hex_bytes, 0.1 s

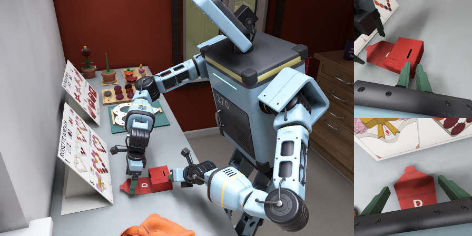R -203 821 942, -24 97 -6, -25 0 97, 110. L -29 801 941, -53 60 60, 84 32 43, 15. Base. Camera 860, -1 49 87, 100 2 0

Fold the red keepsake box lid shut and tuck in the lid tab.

80D7FB83C7FA6C57FF000800800800800800800DF6800800800
